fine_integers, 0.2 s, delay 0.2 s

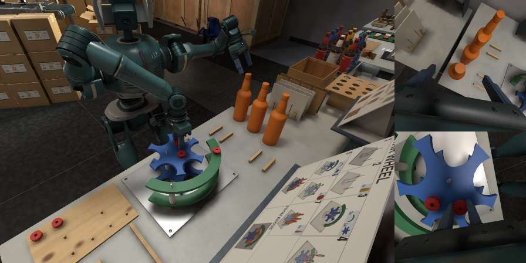R 423 -31 149, 0 0 -100, -100 5 0, 29. L 313 453 303, 50 18 -85, 35 -94 0, 110. Base. Camera 919 -362 724, -57 49 -65, 63 78 3
42299,-3097,14874,-21600,22796,25,2880,31270,45278,30270,-28861,-5212,-8252,11000,0,0,0

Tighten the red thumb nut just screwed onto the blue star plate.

42299,-3097,14874,-21562,22824,26,4380,31284,45269,30273,-28862,-5211,-8250,11000,2,-3,0
